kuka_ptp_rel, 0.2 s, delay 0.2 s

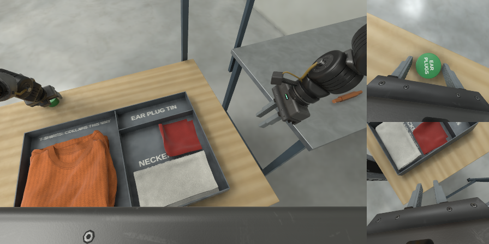R joints 110 55 -122 127 -48 8 -109, 420 -244 225, 0 42 -91, 100 -1 0, 28. L joints 73 44 -121 43 -26 -2 -44, 661 630 21, 45 28 -85, 53 -85 0, 74. Torso joints 809. Base. Head 0 58. Camera 119 0 690, 53 0 -85, 0 -100 0

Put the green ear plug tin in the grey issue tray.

R: PTP_REL {A1 -0.02, A2 -0.01, A3 -0.01, A4 -0.08, A5 0.01, A6 0.05, A7 -0.06}
L: PTP_REL {A1 0.01, A2 -0.53, A3 -0.10, A4 -0.90, A5 -0.60, A6 0.66, A7 -0.08}
L: GRIP(64.1)
